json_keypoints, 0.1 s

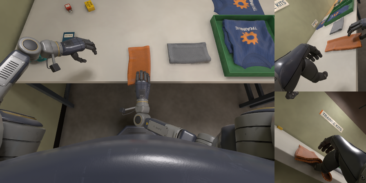R 433 -10 40, 86 0 -52, 52 0 86, 46, tips 15 16 124, 21 78 125, 4 77 125, -13 78 122, -28 79 110. L 491 238 163, 18 -26 -95, -55 77 -31, 50, tips 15 -15 124, 21 -79 125, 4 -80 125, -13 -79 122, -28 -82 109. Base. Head 0 69. Camera 88 2 720, 36 0 -93, 0 -100 0
{"right": {"points": [329.8, -9.8, 102.1, 415.6, -9.9, 11.8, 449.7, -9.8, 68.6], "thumb": [15.1, 16.3, 124.4], "index": [21.1, 77.7, 125.4], "middle": [4.1, 77.4, 125.1], "ring": [-13.0, 78.2, 122.0], "little": [-28.0, 79.2, 109.7]}, "left": {"points": [469.3, 268.2, 277.1, 471.4, 264.6, 152.2, 509.9, 210.6, 173.9], "thumb": [15.0, -14.7, 123.9], "index": [21.1, -79.3, 125.4], "middle": [4.1, -79.5, 125.4], "ring": [-12.8, -79.4, 121.8], "little": [-27.9, -82.1, 109.4]}, "base": [0.0, 0.0, 0.000], "head": [-0.001, 1.200]}

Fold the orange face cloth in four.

{"right": {"points": [328.7, -9.9, 99.3, 416.6, -10.0, 12.7, 446.5, -9.9, 62.3], "thumb": [15.1, 21.3, 123.9], "index": [21.1, 74.2, 125.3], "middle": [4.1, 74.9, 125.1], "ring": [-12.0, 72.8, 122.0], "little": [-28.0, 75.7, 109.1]}, "left": {"points": [469.3, 268.3, 277.1, 471.3, 264.7, 152.2, 509.8, 210.5, 173.9], "thumb": [14.7, -15.0, 123.9], "index": [21.1, -79.5, 125.4], "middle": [4.1, -79.7, 125.4], "ring": [-12.7, -79.3, 121.8], "little": [-27.8, -82.3, 109.3]}}
